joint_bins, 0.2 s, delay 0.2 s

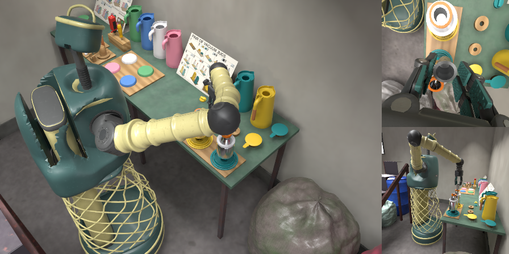R joints 130 40 51 120 -68 -68 -29, 620 -141 339, 0 0 -100, 100 8 0, 41. Torso joints 697. Base. Camera -88 -1253 1665, 30 59 -75, 89 -46 -1

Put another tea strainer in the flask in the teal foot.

132 137 119 130 125 129 135 72 128 128 128 128
